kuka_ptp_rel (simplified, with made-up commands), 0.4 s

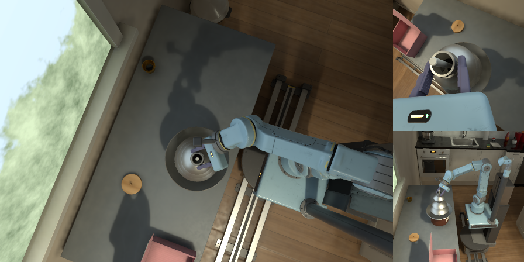R joints 57 -6 57 119 56 44 84, 501 126 1108, 61 52 -60, 65 -76 0, 44. Torso joints 412. Base. Camera 492 143 1950, 3 -10 -99, -94 -33 0

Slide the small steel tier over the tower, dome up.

PTP_REL {A1 -1.14, A2 2.33, A3 0.88, A4 2.72, A5 4.32, A6 -4.67, A7 -3.32}
GRIP(35.1)
